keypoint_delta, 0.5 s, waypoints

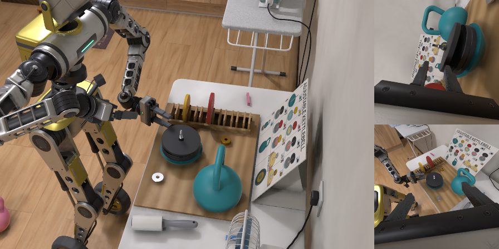R -199 1018 1134, 56 60 58, 78 -13 -62, 110. L -70 1348 1433, 81 1 -59, -1 100 -1, 36. Base. Camera 2204, 0 69 72, 100 0 0

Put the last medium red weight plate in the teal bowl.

R499500500501500501501500501 L539414528461580506503580494 B500500500
